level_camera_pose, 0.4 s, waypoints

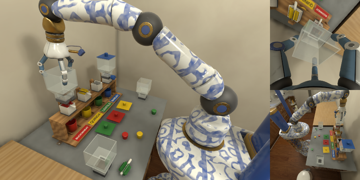R -304 272 541, -12 99 5, -35 0 -94, 95, tips 0 -53 146, 50 27 147, -50 27 146. Base. Camera 609, 4 51 86, 100 -7 0
R424568385488599505465500406095t500500500i500500500m500500500 B500500500

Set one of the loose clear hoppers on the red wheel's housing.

R424568385488599505464500407080t500529494i453481487m546477486
